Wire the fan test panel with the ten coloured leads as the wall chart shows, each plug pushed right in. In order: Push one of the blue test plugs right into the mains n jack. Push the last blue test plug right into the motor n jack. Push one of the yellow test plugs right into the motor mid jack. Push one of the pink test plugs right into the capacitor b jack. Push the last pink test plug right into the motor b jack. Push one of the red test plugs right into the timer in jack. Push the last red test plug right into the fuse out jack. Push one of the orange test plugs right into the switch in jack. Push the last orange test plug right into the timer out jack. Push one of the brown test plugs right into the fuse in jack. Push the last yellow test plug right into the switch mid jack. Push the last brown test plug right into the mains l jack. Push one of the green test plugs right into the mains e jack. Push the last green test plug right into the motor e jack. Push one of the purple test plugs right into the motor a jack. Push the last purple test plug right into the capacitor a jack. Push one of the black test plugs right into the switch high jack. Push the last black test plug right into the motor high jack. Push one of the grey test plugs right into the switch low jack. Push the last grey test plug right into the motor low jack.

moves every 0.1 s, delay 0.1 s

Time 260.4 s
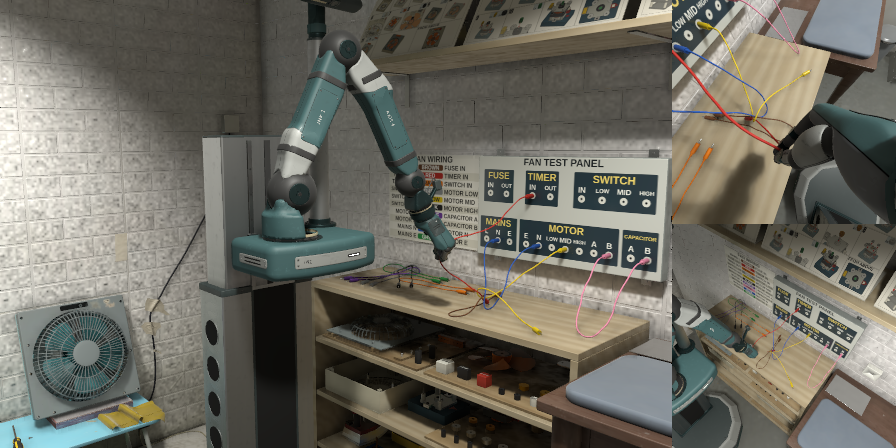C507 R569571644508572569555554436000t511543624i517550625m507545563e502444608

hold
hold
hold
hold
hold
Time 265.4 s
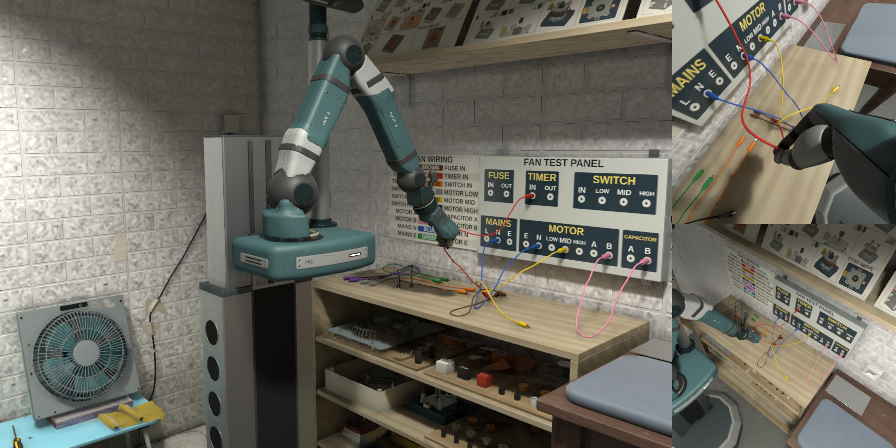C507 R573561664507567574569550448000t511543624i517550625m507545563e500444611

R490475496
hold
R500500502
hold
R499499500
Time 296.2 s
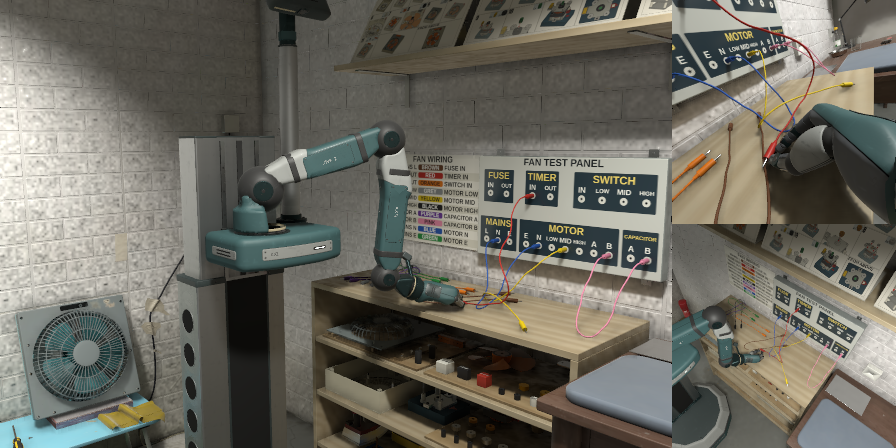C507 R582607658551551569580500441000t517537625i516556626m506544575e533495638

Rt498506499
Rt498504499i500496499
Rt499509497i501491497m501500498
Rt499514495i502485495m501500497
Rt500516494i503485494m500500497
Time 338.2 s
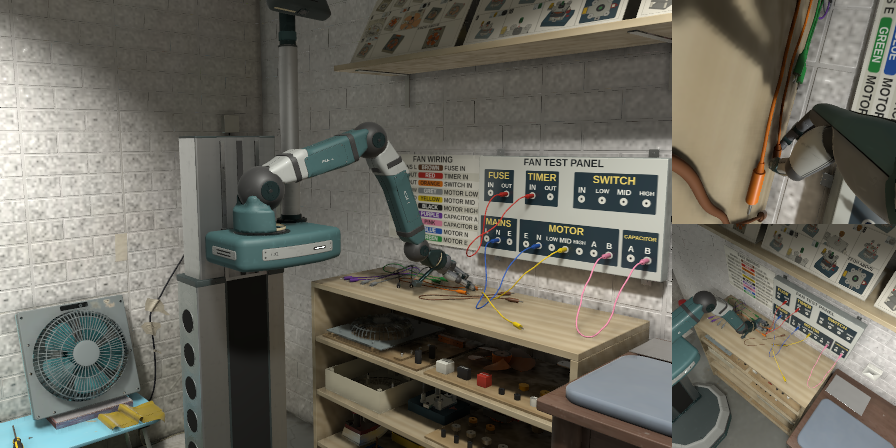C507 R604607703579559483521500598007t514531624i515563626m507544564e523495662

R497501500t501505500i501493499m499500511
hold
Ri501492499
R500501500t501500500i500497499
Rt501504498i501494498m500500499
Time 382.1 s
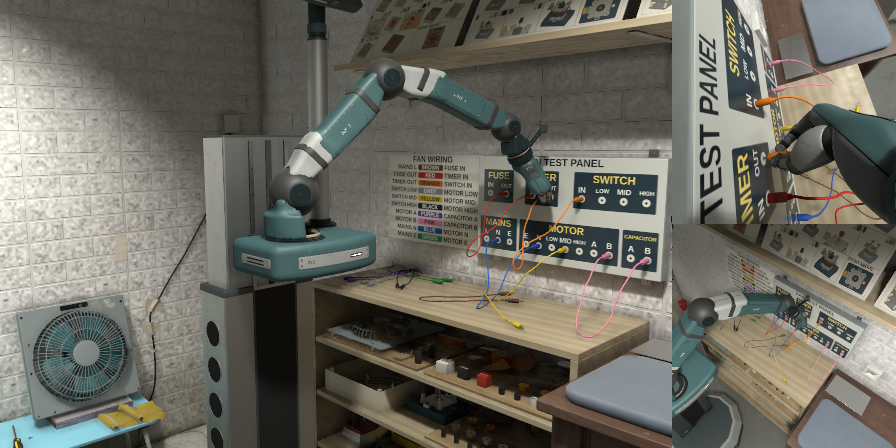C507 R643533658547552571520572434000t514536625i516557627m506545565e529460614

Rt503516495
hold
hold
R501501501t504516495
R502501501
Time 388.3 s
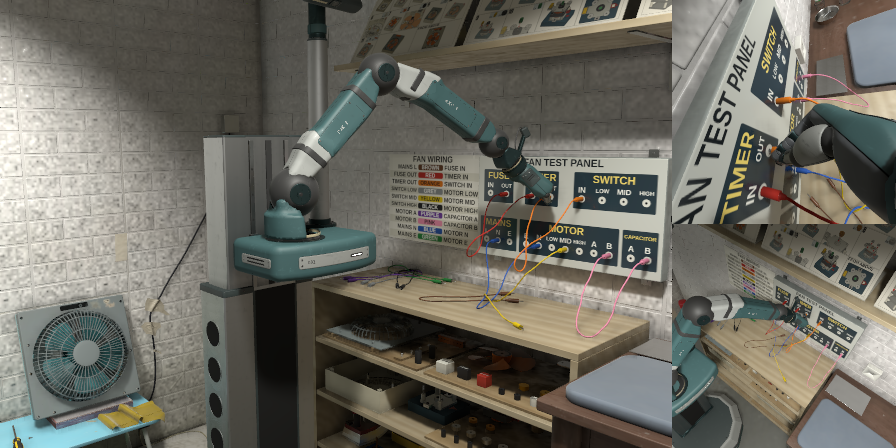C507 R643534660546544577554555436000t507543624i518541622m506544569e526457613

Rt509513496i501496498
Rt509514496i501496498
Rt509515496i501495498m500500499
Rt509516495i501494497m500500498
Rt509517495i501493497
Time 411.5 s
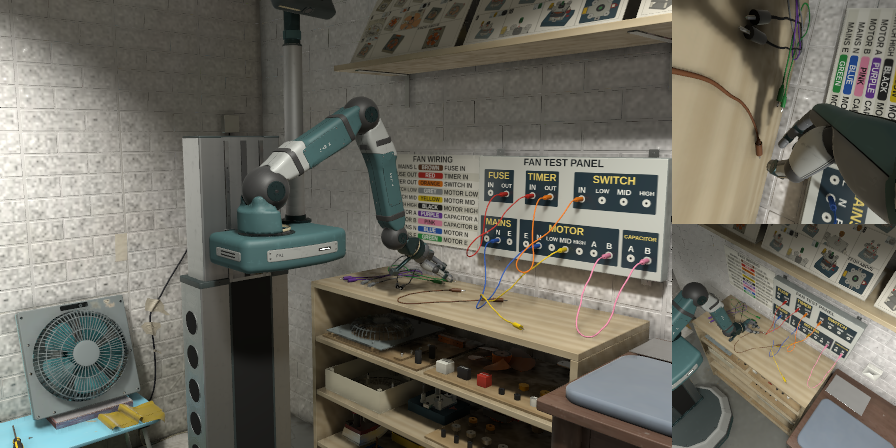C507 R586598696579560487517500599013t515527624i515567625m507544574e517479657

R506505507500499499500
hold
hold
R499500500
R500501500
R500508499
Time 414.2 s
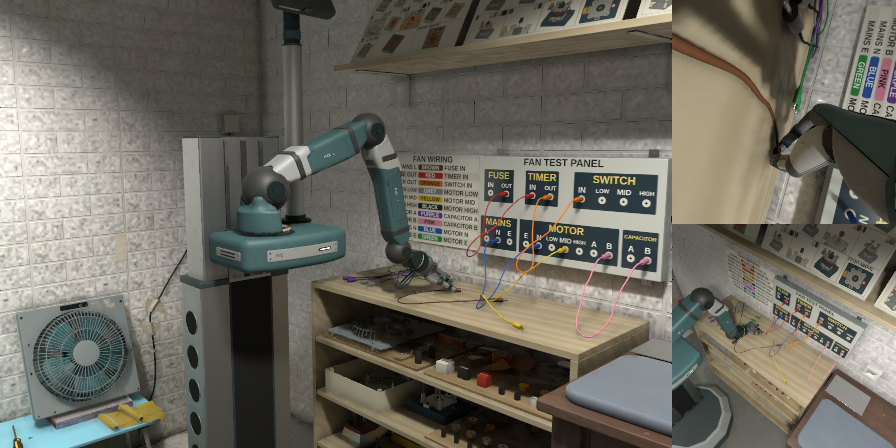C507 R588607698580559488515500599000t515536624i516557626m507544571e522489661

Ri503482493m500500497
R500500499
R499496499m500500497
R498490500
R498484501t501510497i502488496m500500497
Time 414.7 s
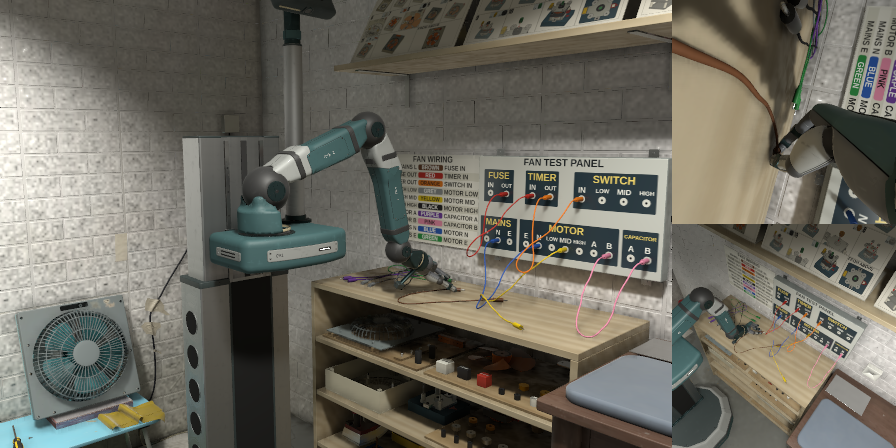C507 R588606698580559487515500599000t515536624i516557626m507544566e522488660

R498483500t501506498i502492497m500500497
R499490499t501507498
R500496500m500500499
Ri501492498
R500500500
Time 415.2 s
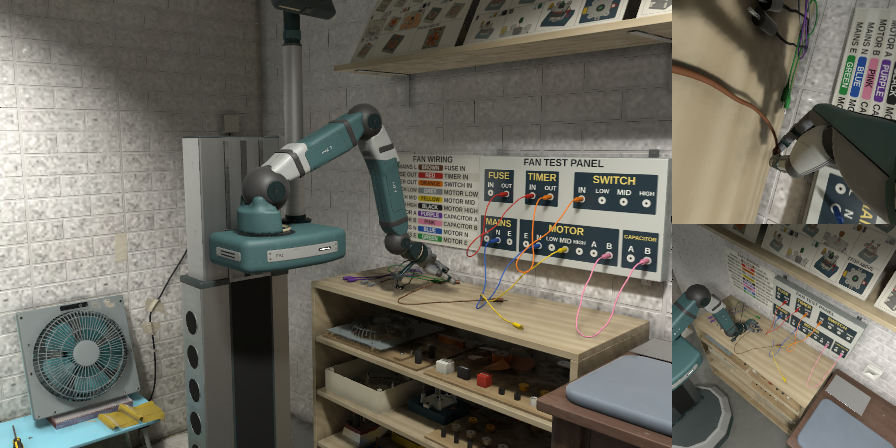C507 R588601698580559488515500599001t515535624i517557626m507544563e519483659

R500500499500500499500
R499498499498498497500
R497496499495496494500
R495493499493494491500
R494491498491493489500
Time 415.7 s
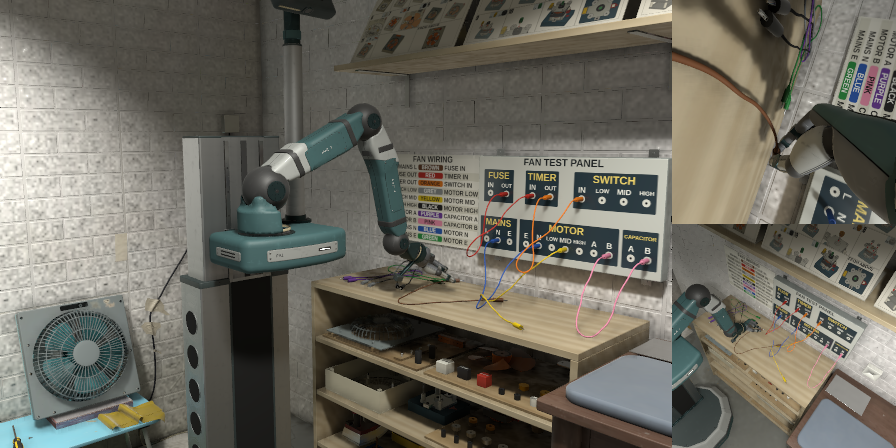C507 R587599698584553489511504599001t515535624i517557626m507544563e519483659

R494490498490492487500
R494490498490492486500
R494491498490492486500
R495491498489493486500
R495490497489493486500
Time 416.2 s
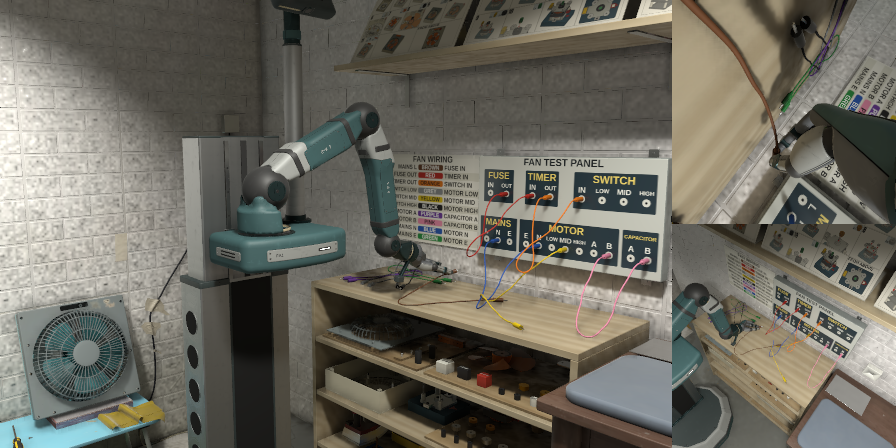C507 R584593697595529494499521598001t515535624i517557626m507544563e518482660

R494490497489493486500
R494490497489494486500
R495490497489494485500
R496490497490495485500
R495489496490495486500t502508498m500500501
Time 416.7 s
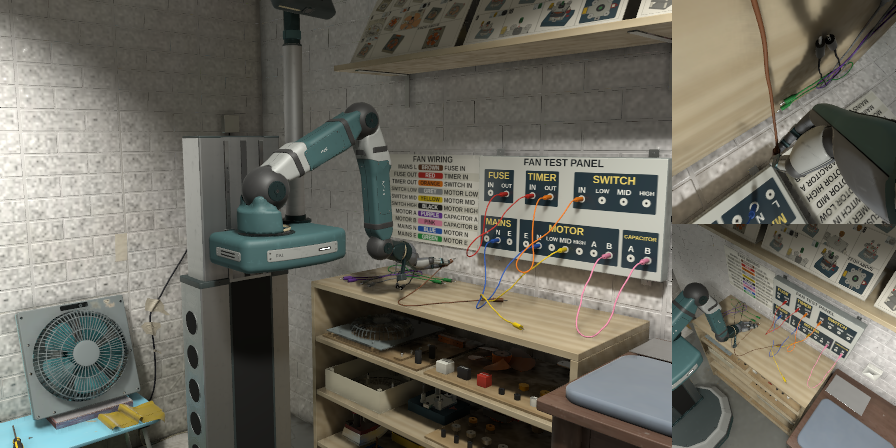C507 R581587696600503503496542591001t515535624i517557626m507544563e518482661

R495487496489496486500
R496485496488496486500
R497481495488497486500
R498475493488498486500
R498465490488499488500
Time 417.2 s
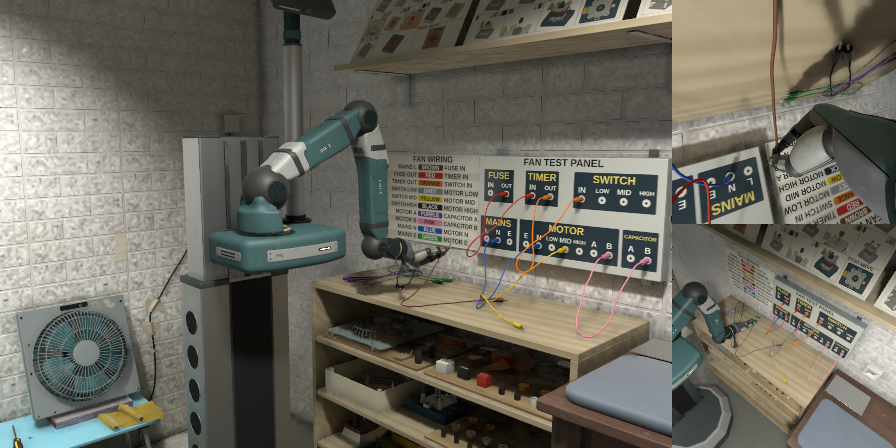C507 R579577695597478513503561579001t516535624i517557626m507544564e517481660

R500454488489499490500
R501449487489500492500
R502449487489501494500
R506449487489501500500
R510452487490502506500
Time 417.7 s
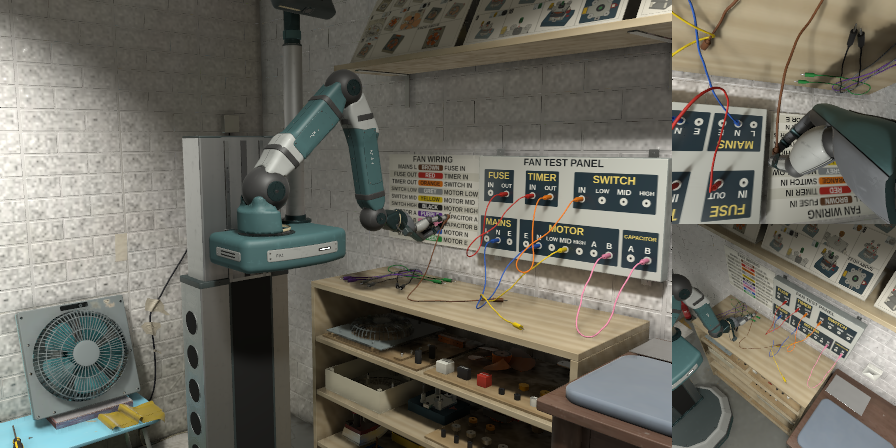C507 R579552689593468520512576564001t516535624i517557626m507544564e506462650

R513459488491503512500t501509498i501491497
R514468490492504516500t501508498m500500499
R515473493494504517500t501510497i501490496
R516476495494505518500t501511496i501488496
R520479499494505518500t501510497i501490497m500501499
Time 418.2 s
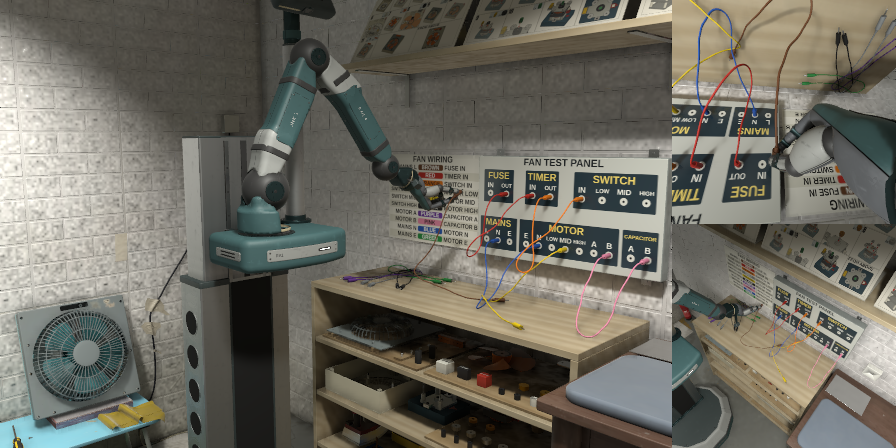C507 R586533684598495517496585552001t516535624i516557626m507544564e485445633

R524483505493504518500t501511496i502489496
R531492516494503516500t501509498i502490497
R535501524495501514500t500508498i501491497
R530509524496501510500i501491497
R522511519497500507500t500510497i501489497
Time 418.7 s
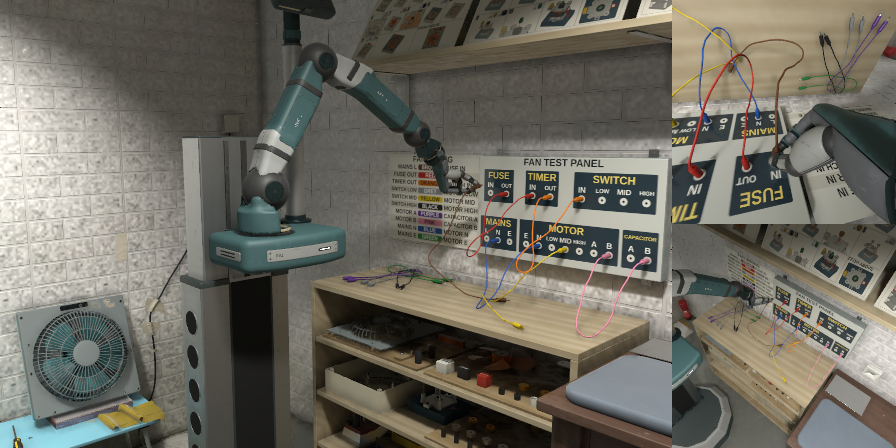C507 R602530691596525511473586543001t517535625i516557626m507545563e490447636

R512510511t500509497i501491497
R505509505t500508497
R501505502m500499501
hold
hold
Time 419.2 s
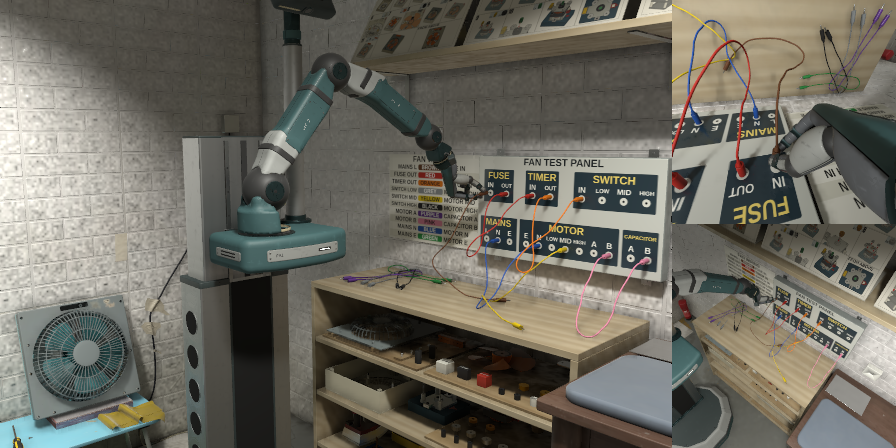C507 R607534695595529511469585542001t516535624i516557626m507545563e498453641

hold
hold
hold
hold
R501500500498499501500
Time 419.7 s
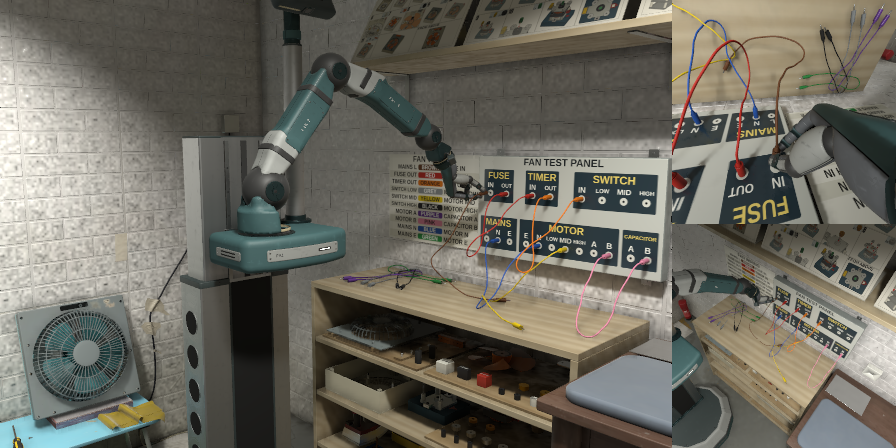C507 R606534695595529511469585542001t516535624i516557626m507544564e498453641

R501499500497498502500
R501499500496497502500
R501499500496497502500
R501499499496497503500
R501500499496498503500
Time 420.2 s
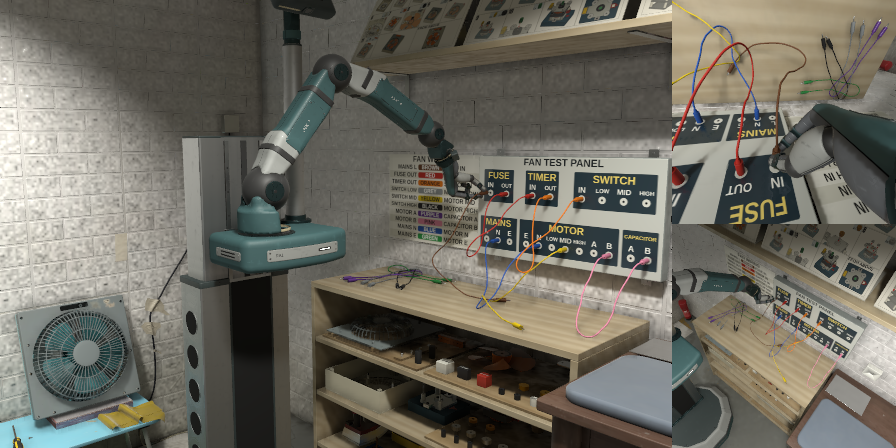C507 R607534695593533513465587535001t516535624i516557626m507544564e499453641

R501500500496498502500
R500500500497498502500
R500499500498499501500
Rt499508498
hold
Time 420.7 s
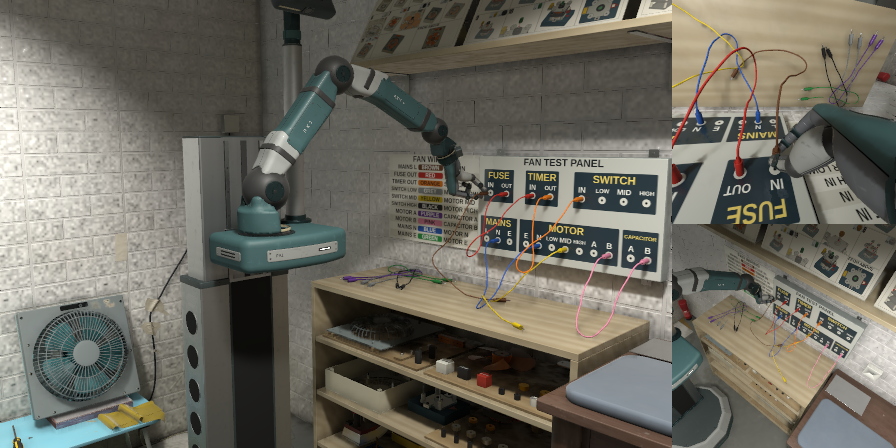C507 R607534695592537514460587529001t516535624i516557626m507544564e500454642

R500500500500500500500
hold
hold
R500499500499499500500i501493498
Rm500500501
R501499501
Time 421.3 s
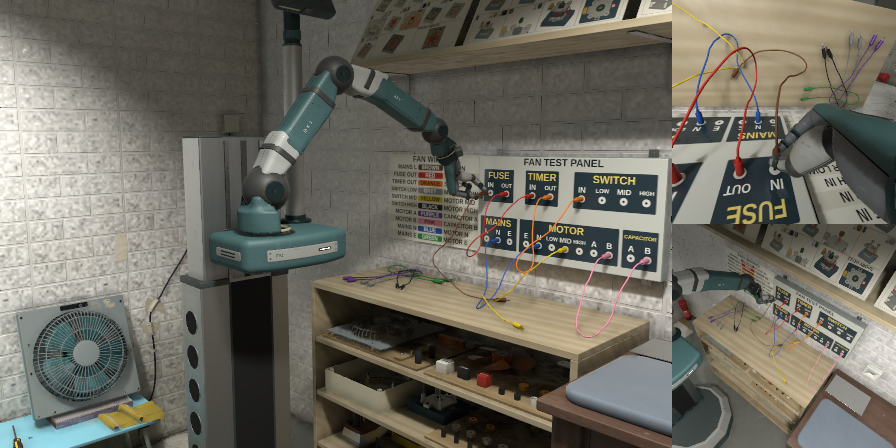C507 R607534695592537514460587528001t516535624i516557626m507544564e500454642

R502500502
R502500502t499507498
R502500502
R502500502
R502500501
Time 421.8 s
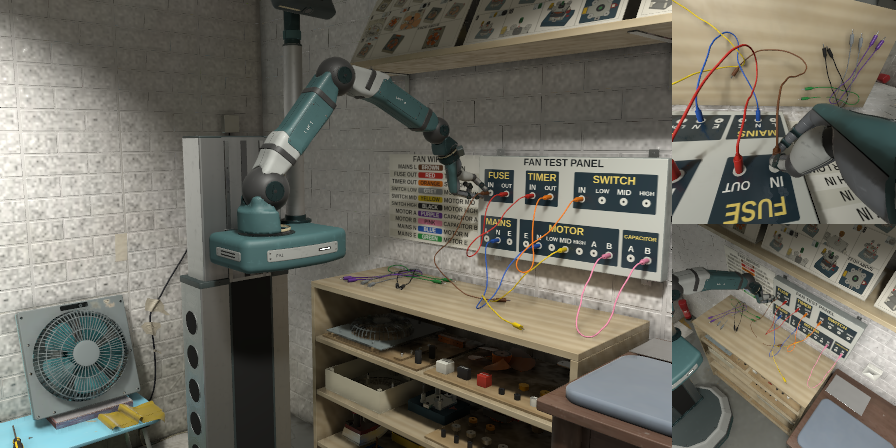C507 R608534696592537515460587528001t515535624i516557626m507544565e501455642

hold
Rt500507498m500500501
hold
hold
hold
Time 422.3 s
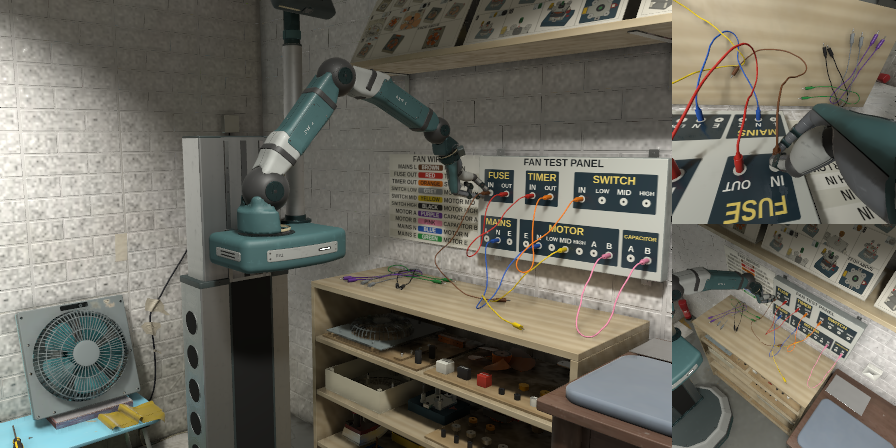C507 R609534696592537515460587528001t515535624i516558626m507544565e501455643

hold
R501500501
R502500502
hold
R502499502t500508497i502490497
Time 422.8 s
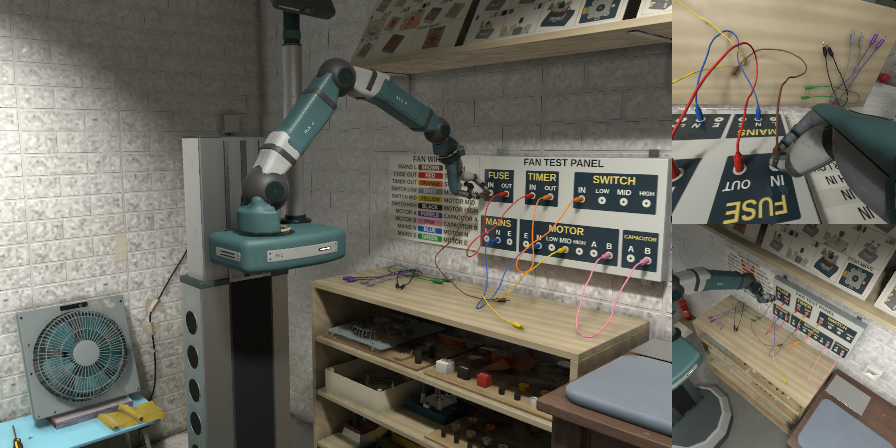C507 R609534697592537515460587528001t516535624i516558626m507545565e501456643

R502499502t500510497i502489496m500500499
R502500502t500511497i502488496m500500498
Rt500512496i502487495
Rt500513496i502486495
Rm500500499
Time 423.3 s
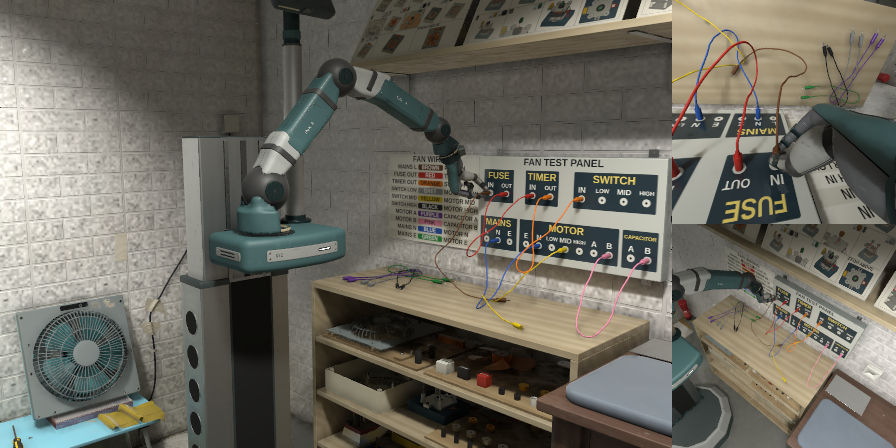C507 R609534697592538515460587528000t516536624i516557626m507545564e502456643

hold
Rt500514495i503485494
R502500502t500515495i503483494
R503500502t500516495
R503500502
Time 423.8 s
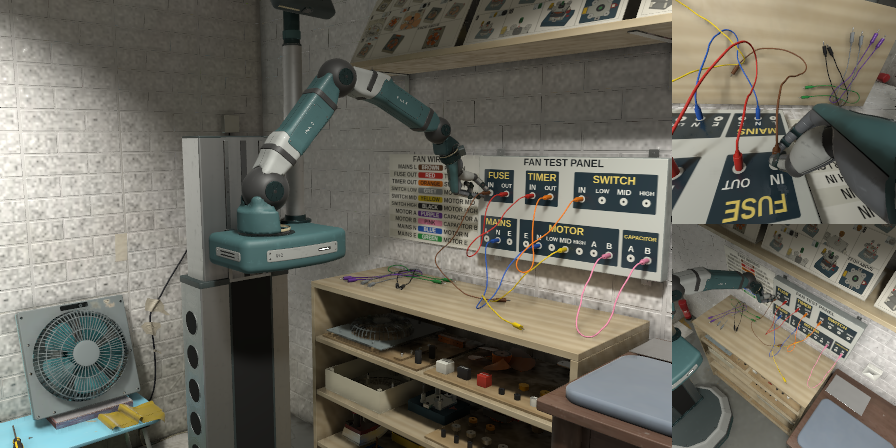C507 R609534697592537515460587528000t516536624i516557626m507545563e502456643

R502500502t500515495
R501499502500499500500
R502500501
R502500501
R502500501500500500500
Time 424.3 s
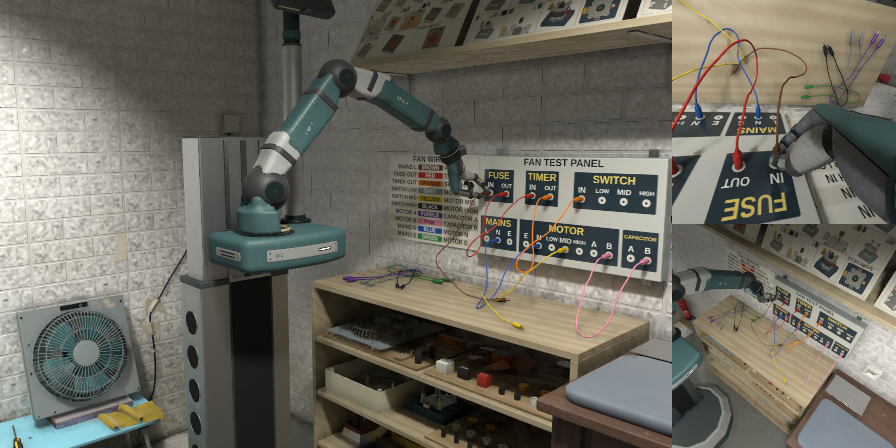C507 R610534697591537515460587528000t516536624i516557626m507545563e502456643

hold
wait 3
R502500502
hold
R503500502
hold
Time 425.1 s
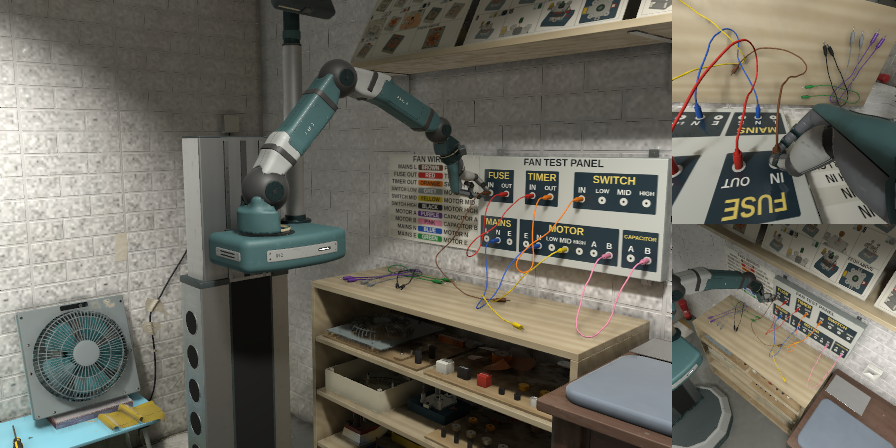C507 R610534697591538515460587528000t516536624i516557626m507545563e502456643

hold
R501500500
hold
R501500501
hold
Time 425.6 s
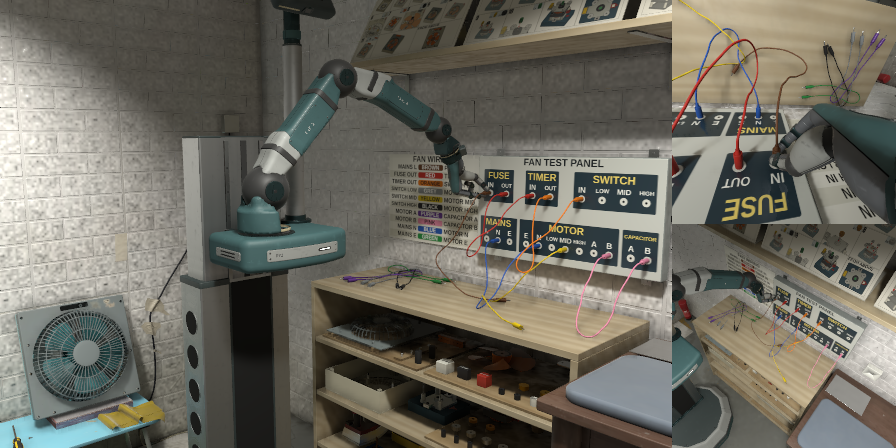C507 R610534697591538515460587528000t516536624i516557626m507545563e502456643

R500500500
hold
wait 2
Rt499514495i503483494
Rt499507498i501492498
Rt500499500i499500500
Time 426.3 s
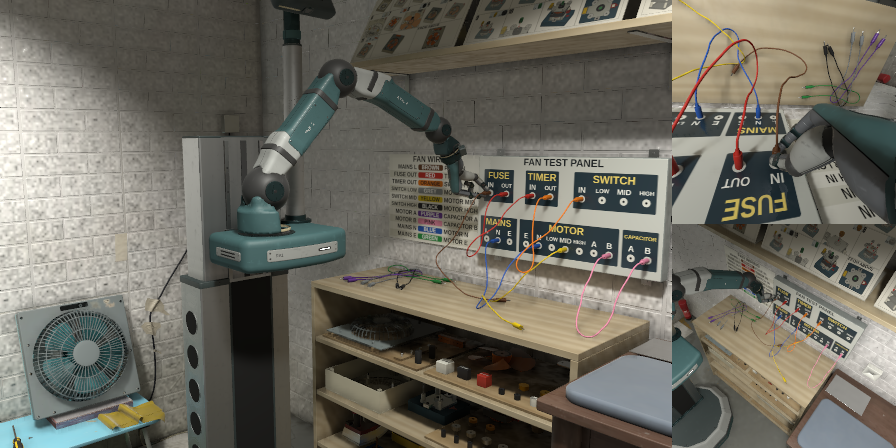C507 R610534697591537515460587528000t516536624i517557626m507545563e502456643

Rt500497500i499502500
Rt500496500i500504499
Rt500494500i500506499m500500502
Rt500496500i500505499m500500504
Rt499499500i499502499m500497506
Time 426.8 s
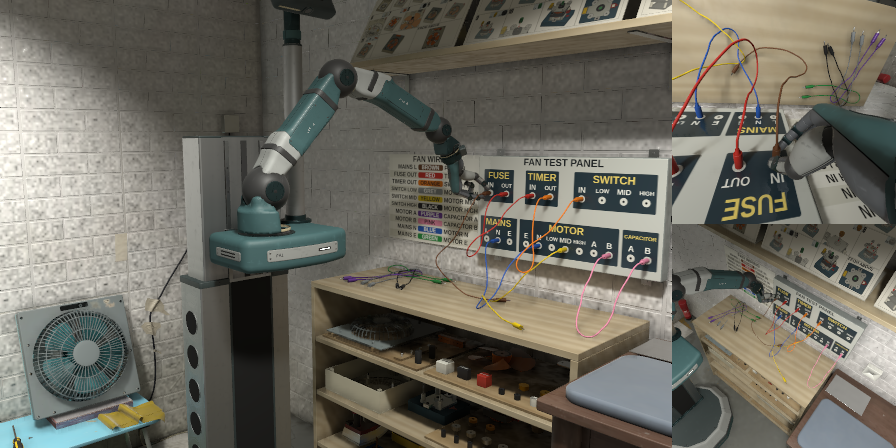C507 R610534697591537515460587528008t516531624i516563626m507544564e502456643

Rm499499507
R501501500502501499500i500499500m499500504
R501501500505503497500m500501504
R501502500506504496500m500500502
R500501500506504496500i500499500m500500502
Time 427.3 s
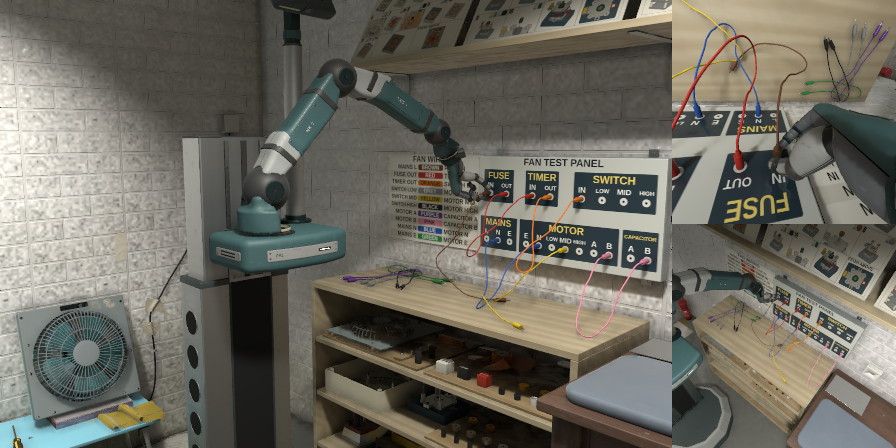C507 R610534697593534514463587533007t515531624i516564625m506543572e502456643

R499501499505503497500m500500502
hold
hold
Rt500501500i500499500
Rt500505500i500495500
R500500500
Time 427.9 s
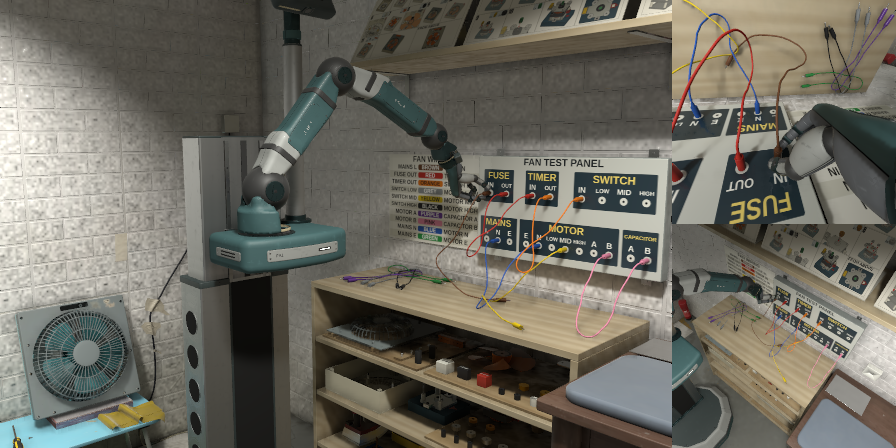C507 R610534697595530512468586539006t515531624i516563625m507543574e501455642

Rt500505500i500495500
Rt500502500i500498500
Rt501511496i502488496m500500499
Rt502522491i504477490m500500497
Rt503529486i506470484
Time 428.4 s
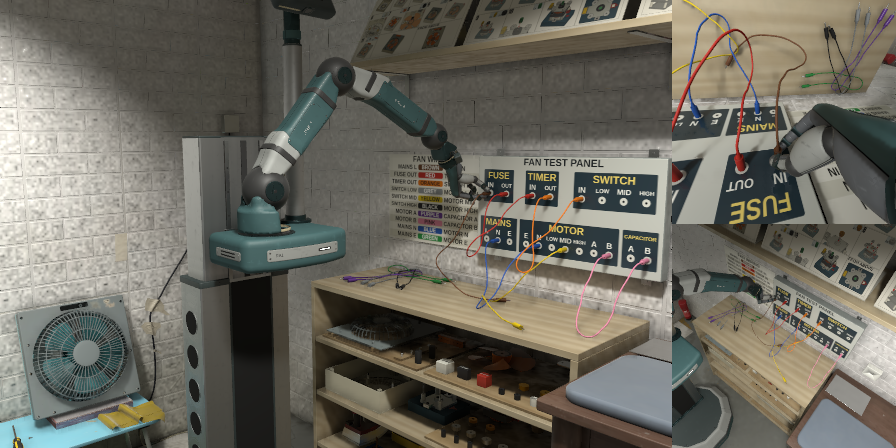C507 R610534697595530512468586539000t515536624i516558626m507543574e501455643

Ri504471485m500500497
R500500500t504527487i502470484m500500497
R502499502t506527488m500500497
R504498503m500500497
R505498505
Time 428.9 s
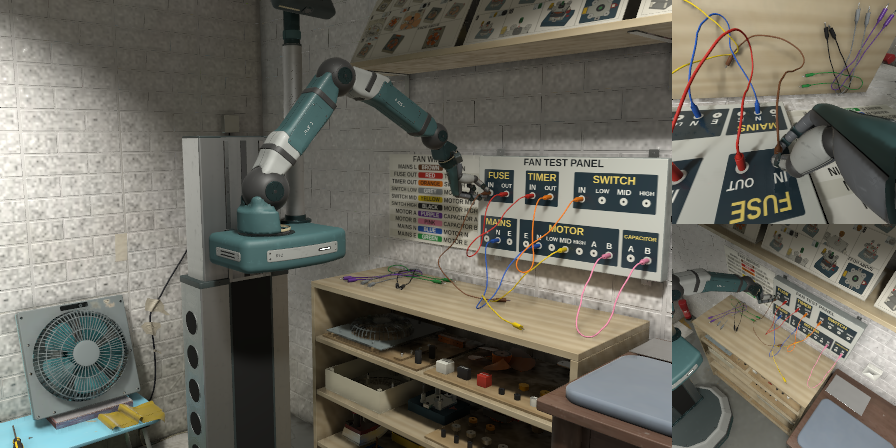C507 R611534697595530512467586539000t514537623i517557625m507543569e501455643

R506499506i505471485m500500497
R508499507500499499500
R509498507t504528487m500500497
R509498507
hold
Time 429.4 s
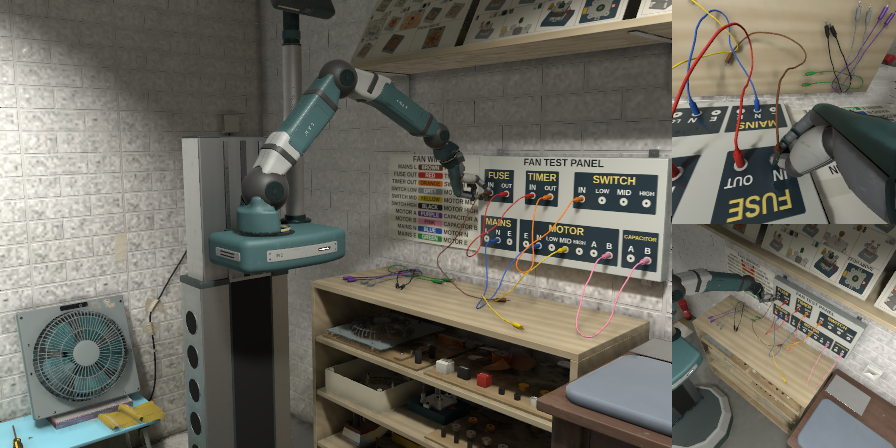C507 R612534698594531512467586538000t516537624i516557625m507543565e502457644

Rm500501498
R507498506
hold
Rt502527488i505472486m500501500
R505498503t501513496i502486495
R501499499t500499500i500501500m500499500
R499500498t500497500i500502500m500499500
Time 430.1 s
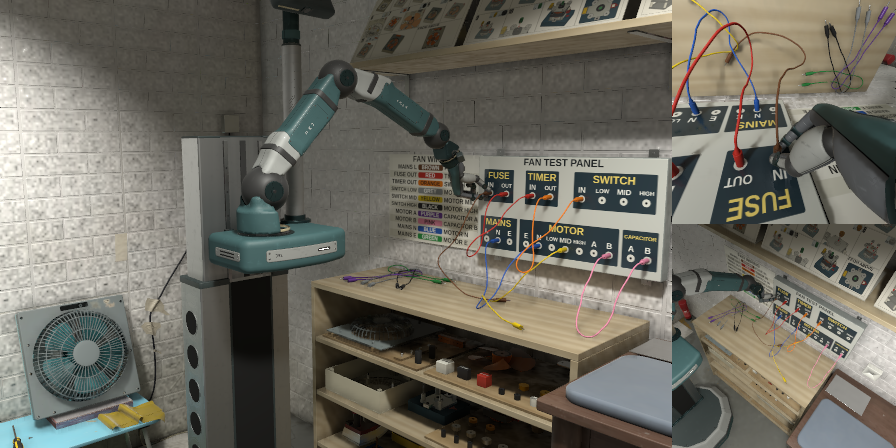C507 R612534699594531512467586538000t517537624i516558625m507545563e503457644

Rt500498500
R494498499
R486494500500499500500t500497500i499503500m500500501
R475491497500498500500t500485500i499516499m500499505
R466491490t499486501i499514500m500499504
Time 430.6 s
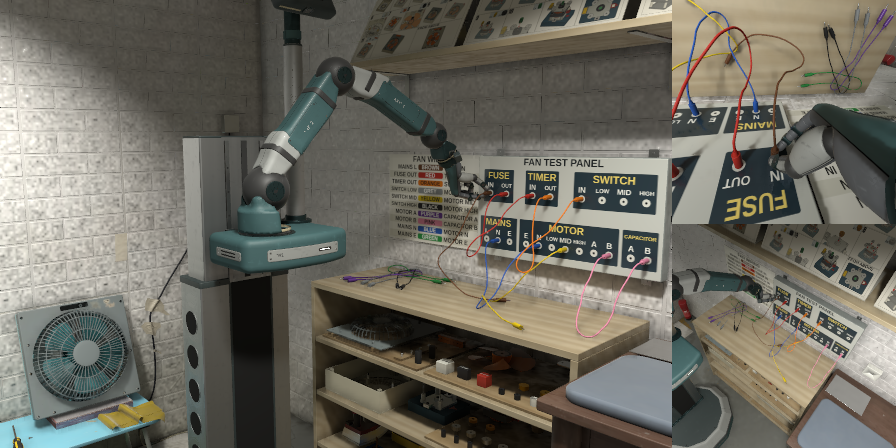C507 R609533698595530513467587538003t516534624i516561625m507544563e500454642

R460492481500499500500t499489500m500500507
R458494475499499500500m500500506
R457500473m499500506
R458507474499499501500
R462519479499499500500
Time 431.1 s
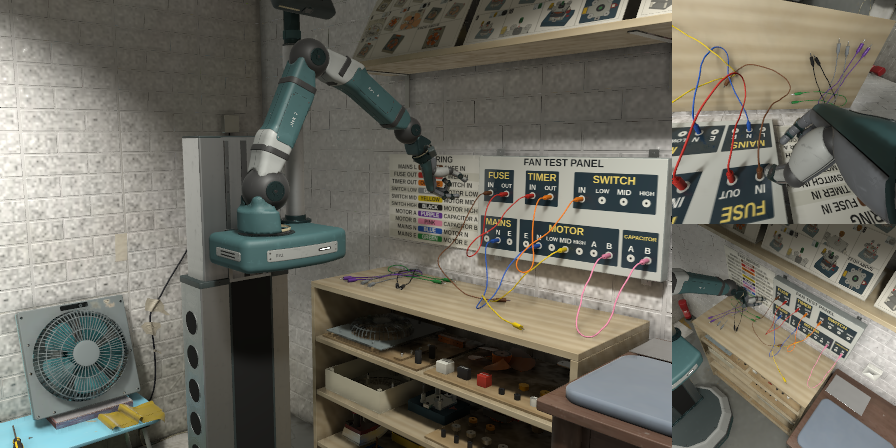C507 R588530688594529515467587537024t515520624i515574625m507543572e483444633

R468533486499498499500
R474543492499497499500m500501501
R478546496499497499500
R481548499500497499500
R484549501500497498500
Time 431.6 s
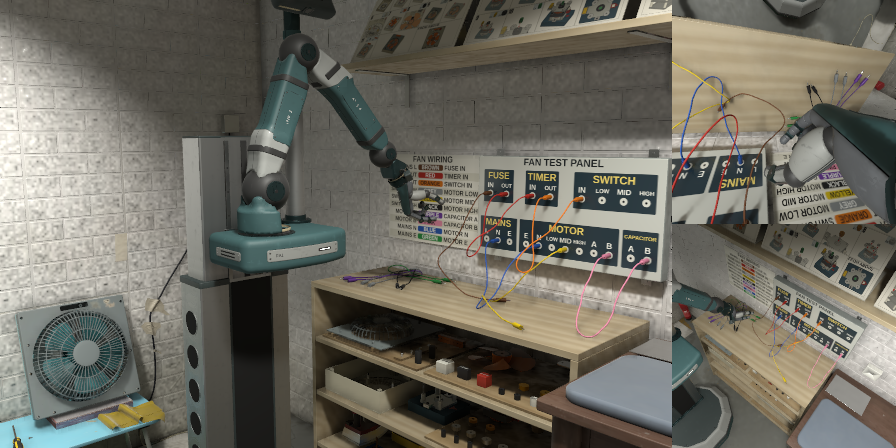C507 R571548681594528519467588534024t515520624i515575625m506543574e480443631

R490551504500497498500
R495551506500497498500
R498550507500497497500
R499547507501497497500
R500540507501498498500
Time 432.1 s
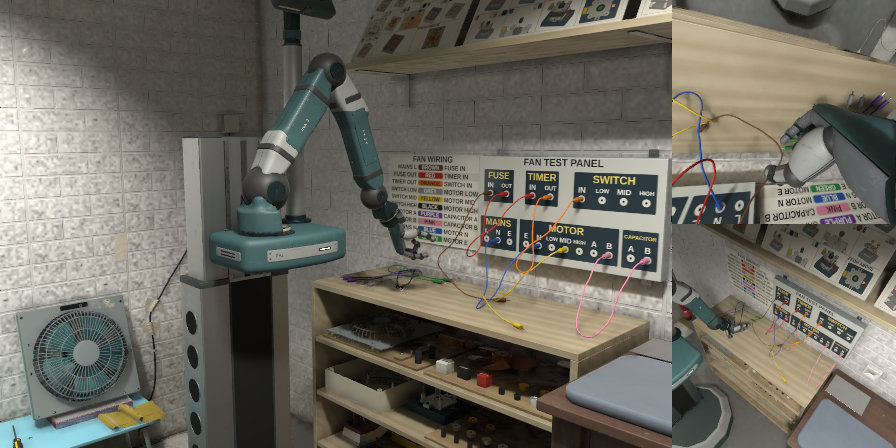C507 R567575683594524525469589533025t515519624i515575625m506544574e497454645

R500530506
R500519503500499499500
hold
R499501500
hold
